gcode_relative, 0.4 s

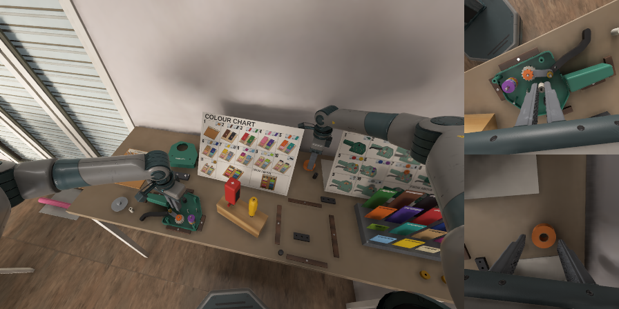R 684 -420 50, -4 -8 -100, 85 -52 0, 66. L 490 194 59, 0 0 -100, 52 86 0, 13. Base. Camera 135 -5 762, 65 -4 -76, -6 -100 0

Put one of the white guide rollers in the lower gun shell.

T2 G91 G1 X-0.3 Y0.8 Z-4.0 A-0.5 B0.1 C0.0 S0.0
